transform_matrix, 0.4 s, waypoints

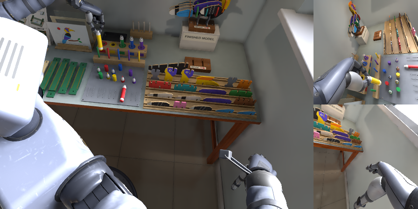R 437 -427 995, 0 0 -100, 100 0 0, 96, tips 15 -12 123, 21 106 124, 4 106 125, -13 107 122, -28 104 102. L 511 425 1023, -8 -11 -99, -96 28 5, 0, tips 15 -37 124, 16 -59 125, 7 -45 64, -10 -43 57, -22 -42 52. Base. Camera 79 -320 1649, 44 34 -83, 69 -72 6
right matrix: -0.001 1.000 0.000 0.437 1.000 0.001 0.001 -0.427 0.001 0.000 -1.000 0.995; gripper: 0.096; thumb: 0.015 -0.012 0.123; index: 0.021 0.106 0.124; middle: 0.004 0.106 0.125; ring: -0.013 0.107 0.122; little: -0.028 0.104 0.102
left matrix: -0.270 -0.959 -0.082 0.511 -0.954 0.279 -0.114 0.425 0.133 0.048 -0.990 1.023; gripper: 0.000; thumb: 0.015 -0.037 0.124; index: 0.016 -0.059 0.125; middle: 0.007 -0.045 0.064; ring: -0.010 -0.043 0.057; little: -0.022 -0.042 0.052
base: 0.000 0.000 0.000

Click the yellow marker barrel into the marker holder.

right matrix: -0.001 1.000 0.000 0.436 1.000 0.001 0.001 -0.427 0.001 0.000 -1.000 0.994
left matrix: -0.031 -0.999 0.011 0.595 -0.999 0.031 0.033 0.473 -0.033 -0.010 -0.999 1.002; thumb: 0.017 -0.049 0.120; index: 0.018 -0.045 0.120; middle: 0.007 -0.045 0.063; ring: -0.010 -0.043 0.056; little: -0.022 -0.042 0.051
